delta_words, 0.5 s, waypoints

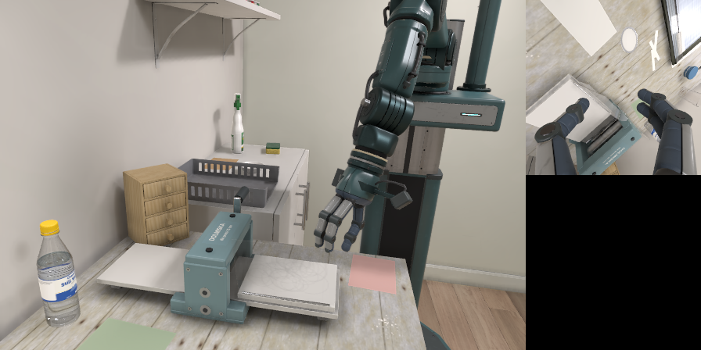R 129 306 577, -32 91 -25, -63 -40 -66, 58, tips 0 -37 122, 10 35 123, -10 35 123. Camera 518, 1 32 95, 100 -3 0

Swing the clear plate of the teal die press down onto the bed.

R right 1 down 19 away 6 close 12t500510499i500493500m500493500
